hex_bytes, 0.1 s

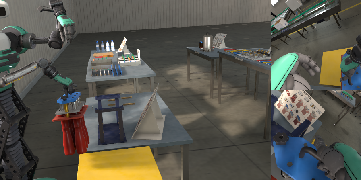R -400 429 1432, -8 99 11, 98 6 21, 0, tips 54 100 78, 22 43 70, 5 44 59, -12 41 57, -25 38 68. L -390 136 1530, 0 100 0, -64 0 77, 46, tips 15 -16 124, 24 -77 125, 6 -78 125, -10 -40 66, -22 -40 59. Base. Camera 799, -2 28 96, 100 5 0

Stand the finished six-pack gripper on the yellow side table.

800800800800800800FFF8008008008008008008008008008008008008037EE7F37FE8047FF80080080084B80080080080080080080080080080080080080080080085F7D4801
